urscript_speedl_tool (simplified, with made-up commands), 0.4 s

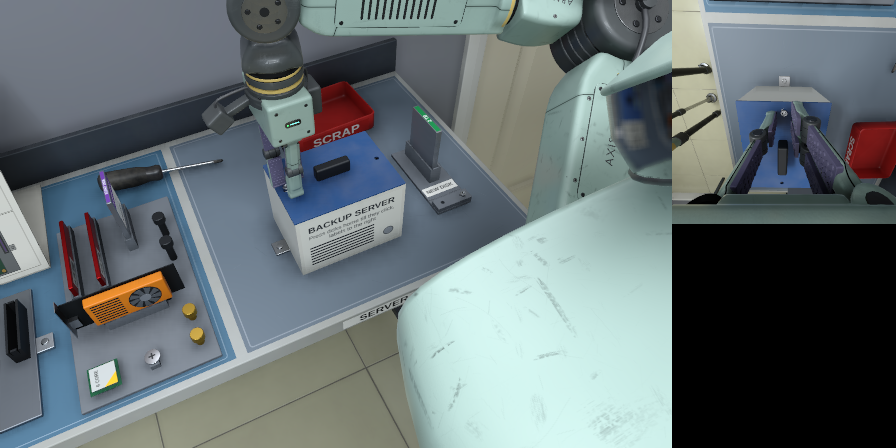R -80 478 481, 0 100 0, -44 0 90, 18. Camera 611, -3 77 64, 100 4 0

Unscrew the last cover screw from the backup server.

speedl(in_tool([0.002, 0.002, 0.000, 0.00, 0.00, -0.19]), a=5)
rq_move(236)
